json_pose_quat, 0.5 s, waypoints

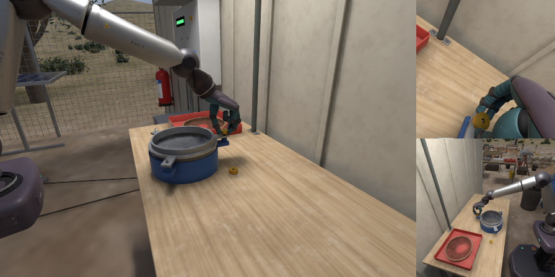R 665 -122 901, -1 1 -100, 95 -31 -1, 17, tips 13 29 124, 24 61 126, 6 60 125, -10 42 57, -21 41 51. Base. Camera 243 -674 1162, 50 77 -39, 83 -56 -4
{"arm": {"position": [0.665, -0.122, 0.901], "rotation": [0.007, -0.811, -0.586, -0.001], "gripper": 0.017, "thumb": [0.013, 0.029, 0.124], "index": [0.024, 0.061, 0.126], "middle": [0.006, 0.060, 0.125], "ring": [-0.010, 0.042, 0.057], "little": [-0.021, 0.041, 0.051]}, "base": [0.000, 0.000, 0.000]}

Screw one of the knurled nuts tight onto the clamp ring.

{"arm": {"position": [0.666, -0.121, 0.902], "rotation": [-0.001, -0.998, -0.060, 0.001], "gripper": 0.002, "thumb": [0.018, 0.050, 0.117], "index": [0.022, 0.050, 0.121], "middle": [0.006, 0.051, 0.121], "ring": [-0.010, 0.042, 0.056]}}
